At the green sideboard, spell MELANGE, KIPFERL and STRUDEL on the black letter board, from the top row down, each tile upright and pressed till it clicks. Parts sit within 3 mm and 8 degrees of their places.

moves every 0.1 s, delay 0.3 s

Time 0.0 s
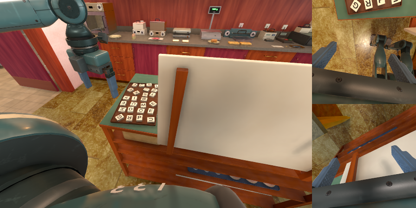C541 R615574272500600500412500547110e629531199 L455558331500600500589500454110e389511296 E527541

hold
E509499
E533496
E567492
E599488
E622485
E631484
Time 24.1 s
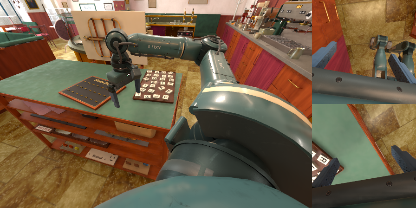C540 R472576349500600500442500419110e546532353 L393560198500600500558500582110e418512128 E445540

hold
hold
B503500499
B511500498
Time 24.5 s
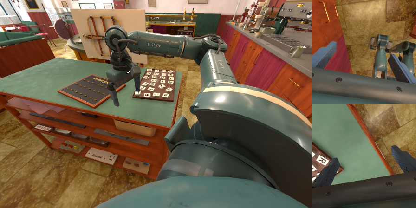C540 R472574349500600501442500419110e546531353 L393559198500600500558500582110e419511128 E445540

B523500495
B535500493
B544500491
B552501489
B558501487
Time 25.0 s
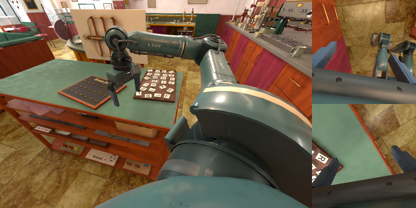C539 R472574349500600501442500419110e545531354 L393559198500600500558500582110e416511129 E445540

B563500487
B565500487
B565500486
B563500486
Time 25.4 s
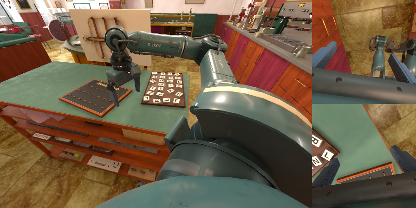C539 R472574349500600501442500419110e546531353 L393559198500600500558500582110e418511128 E445540

B559500487
B554500489
B546500490
B537500492
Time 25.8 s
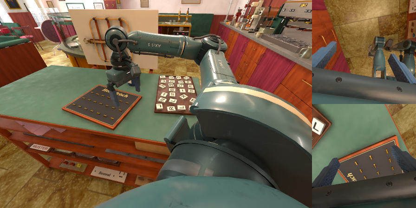C540 R472574349500600501442500419110e546531353 L393559198500600500558500582110e419511128 E445540

B527500494
B516500497
hold
hold
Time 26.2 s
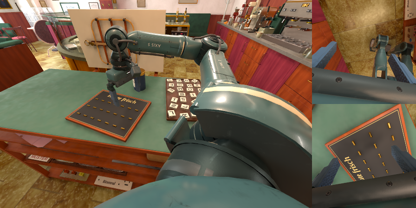C540 R472574348500600500442500419110e546531353 L393559198500600499558500582110e419511128 E445540

hold
hold
hold
hold
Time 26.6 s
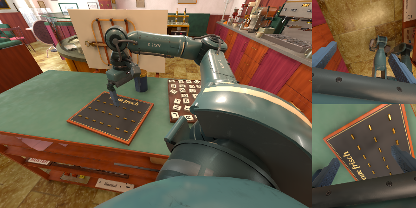C540 R472574349500600500442500419110e546531353 L393559198500600500558500582110e418511128 E445540

R500500501
R502499507500502501500
R507498522500507502500
R515498540499512502500e517511497
R528498556499517503500e523516495
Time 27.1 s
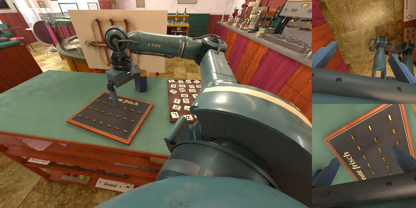C540 R472574349500600501442500419110e546531353 L393559198500600500558500582110e418511128 E445540

R545499567499522502500e529515492
R564499572500526501500e534511488
R580499568500527500500e537508484
R590498558500527498500
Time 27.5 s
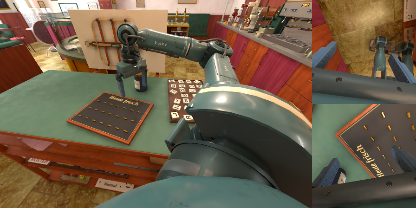C540 R479573365496600500429497430110e553536352 L393559198500600500558500582110e419511128 E445540

R592497544500525497500
R583496530500521497500e526499483 Le500500500
R564495517500516497500
R542496509501510497500
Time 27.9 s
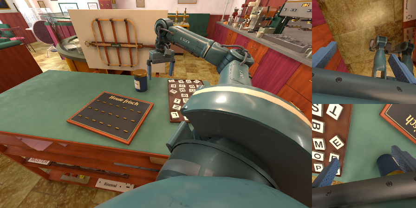C540 R512573393496600500407496463110e568539345 L393559198500600500558500582110e418511128 E445540

R518498504
hold
R499500500
hold
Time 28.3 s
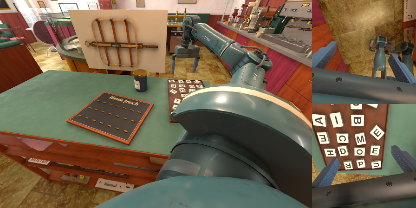C540 R540571401499600500401499486110e576539339 L393559198500600500558500582110e418511128 E445540

R500502499500500500460
R500518499500501500460
R500537499499501500460
R501542499499501500460
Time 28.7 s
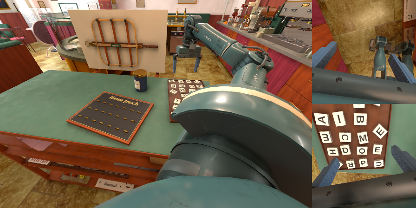C540 R541571402500600500401500486110e577539339 L393559198500600500558500582110e418511128 E445540

R501536498500500500460
R501528497500500500460
R501522498500501500500
R501515499
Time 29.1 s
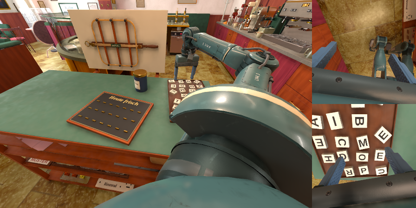C540 R541584401500600499401500488080e579539337 L393559198500600500558500582110e418511128 E445540

R501509499
R500504499
hold
R500500500
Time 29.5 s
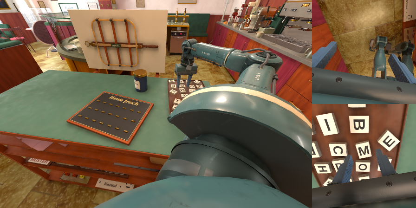C540 R542594400500600499401500488044e580538336 L393559198500600500558500582110e418511128 E445540

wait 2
R500505500
R501510500
R501513500
R500512500
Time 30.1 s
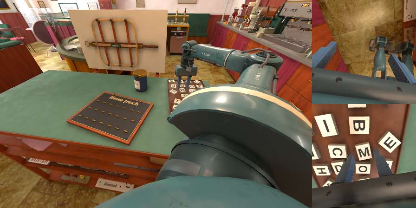C540 R542595400500600500401500488040e580538336 L393559198500600500558500582110e418511128 E445540

R499508500
R500504500501501500480
hold
R500500500500500500500
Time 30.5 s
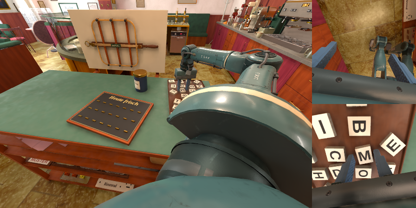C540 R542600400500600500401500488040e580538336 L393559198500600500558500582110e418511128 E445540

hold
R499499500
R500492500
R500485499
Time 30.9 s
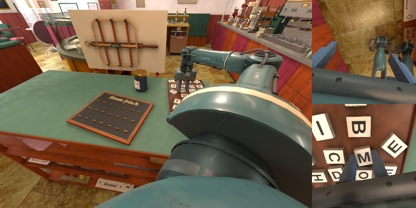C540 R542601400500600500401500489030e580538336 L393559198500600500558500582110e418511128 E445540

R497483497500504500500
R491485494500509500500
R483488488500516500500
R477490482500524500500
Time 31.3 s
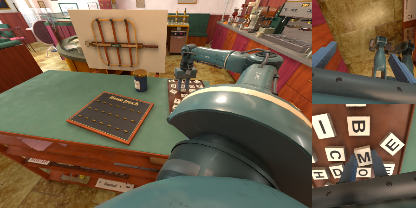C540 R542597400500600500401500489030e581538336 L393559198500600500558500582110e418511128 E445540

R470493479500530500500
R465495477499534500500
R463498477499536500500
R463500478500537500500
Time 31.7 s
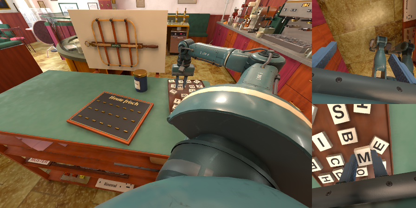C540 R535592395500600501401500513030e581538335 L393559198500600500558500582110e418511128 E445540

R462500480500537500500
R461500481500537501500
R460500482500537501500
R460500484500537500500
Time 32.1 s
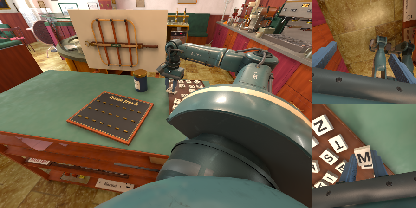C540 R519591386501600500421500561030e577538338 L393559198500600500558500582110e418511128 E445540

R459500486499536500500
R458500487500536500500e471505516
R458500489500537500500e468503515
R458500490500537500500e466504514
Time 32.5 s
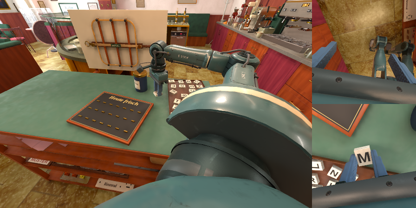C540 R501590378500600500465500594030e569541345 L393559198500600500558500582110e418511128 E445540

R458500492500537500500e464504512
R457499494501537500500
R457500496501536500500
R457501497500536500500
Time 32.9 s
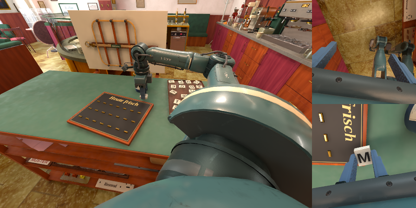C539 R485591374500600500512500599030e554544351 L393559198500600500558500582110e418512128 E445540

R456500498500537501500
R456500500500537501500
R457499502500536500500
R457497504501536500500
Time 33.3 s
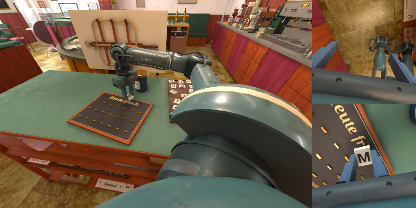C540 R464591371501600500567500574030e537545355 L393559198500600500558500582110e418512128 E445540

R456492505501536500500
R457487506501536500500
R460480507501534501500
R464473507501531501500
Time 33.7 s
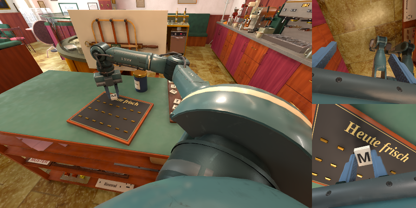C540 R445590372500600500596500528030e517546355 L393559198500600500558500582110e418512128 E445540

R472465506500524500500
R482462504500515500500
R492474503501507500500
R498490501
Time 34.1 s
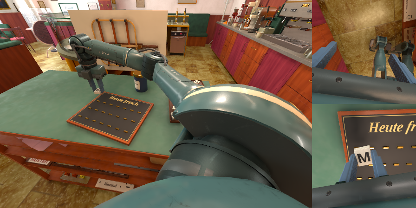C540 R427582375500600500597500477030e497541349 L393559198500600500558500582110e418512128 E445540

R500499500500500500500
hold
R500502500
R500517500
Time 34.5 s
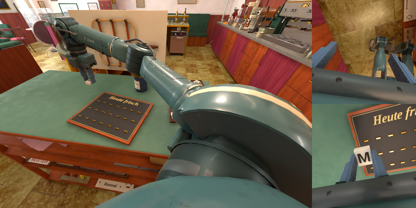C540 R422571376500600501593500463030e488534344 L393559198500600500558500582110e418512128 E445540

R501534500
R502539499
R503534498
R503527497
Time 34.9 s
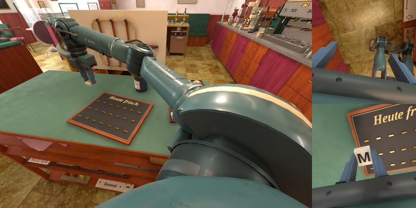C540 R422572376500600500593500463030e489535345 L393559198500600500558500582110e418512128 E445540

R503521498
R502514498
R501509498
hold
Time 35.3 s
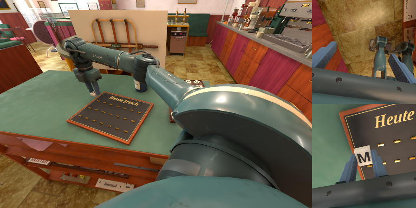C540 R423589375500600500593500463030e493543347 L393559198500600500558500582110e418512128 E445540

R500501500
hold
hold
R500506500499501500500
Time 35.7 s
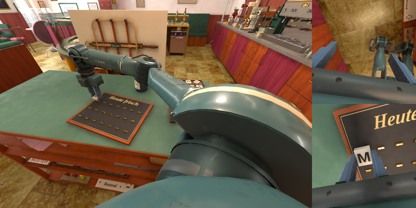C540 R424593374500600500593500463030e494546347 L393559198500600500558500582110e418512128 E445540

R499512499
R499512499500500500500
R500509500
R500511500
R500514500
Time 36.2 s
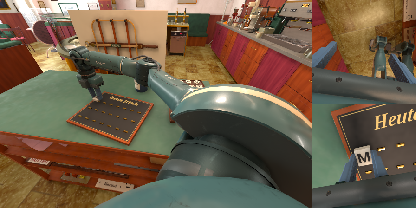C540 R424596374500600499593500463030e494547347 L393559198500600500558500582110e418512128 E445540

R500512500
hold
hold
hold
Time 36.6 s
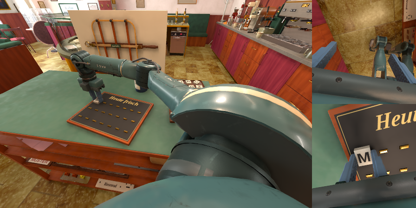C539 R423599374499600500593501463030e494548348 L393559198500600500558500582110e418512128 E445540

R501515500
R501518500
hold
hold
R501522500
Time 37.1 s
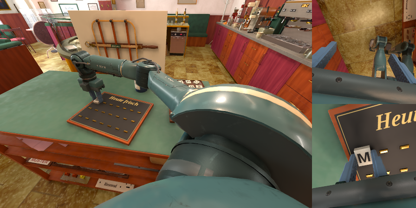C539 R423599375499600501593501463030e493548348 L393559198500600500558500582110e418512129 E445540

R501524500
R501525500
hold
hold
R501513500
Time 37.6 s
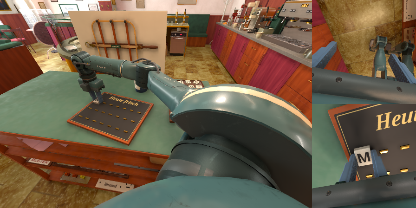C539 R423599375499600501593501463030e493549348 L393559198500600500558500582110e418512129 E445540

R501503500499500499510
R501501500
hold
hold
R499498500
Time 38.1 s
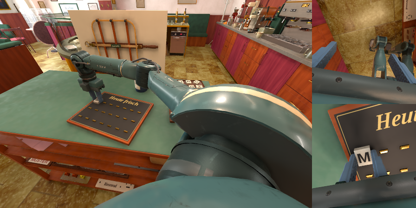C540 R424599374500600500593500463033e494548347 L393559198500600500558500582110e418512128 E445540

R499491500
R501484500
R508485499500501500500
R516489498500502500500
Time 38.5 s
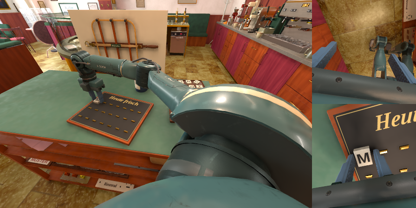C540 R424599374500600500593500463040e494548347 L393559198500600500558500582110e418511128 E445540

R529493497500503500500
R541495497500504500507
R552496498500505500500
R558497498500506500500
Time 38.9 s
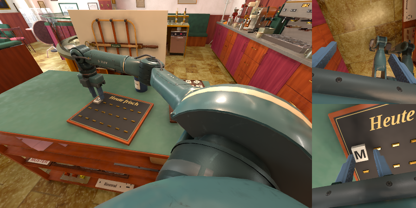C540 R427593374500600500592500461040e498546349 L393559198500600500558500582110e418512128 E445540

R561499501499506499500e562498506
R561500503499506499500e560495501
R561501506499507500500
R560501509499507500500
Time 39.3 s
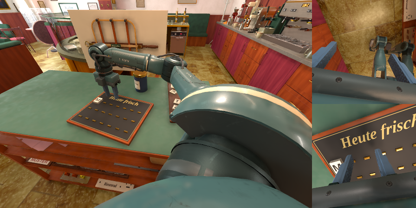C540 R448591372499600501589501455047e521547355 L393559198500600500558500582110e418512128 E445540

R559500513499506499500
R559500515500506499500
R558500517500506500500
R557500520500506500500
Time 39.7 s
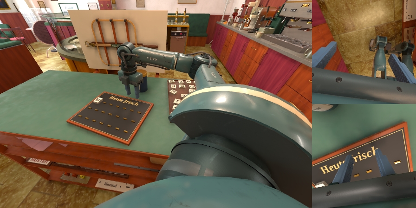C540 R475591375499600500584501446047e547545354 L393559198500600500558500582110e418512128 E445540

R555501523500506499500
R553501525500506500500
R550503526500506500500
R544504525500506500500
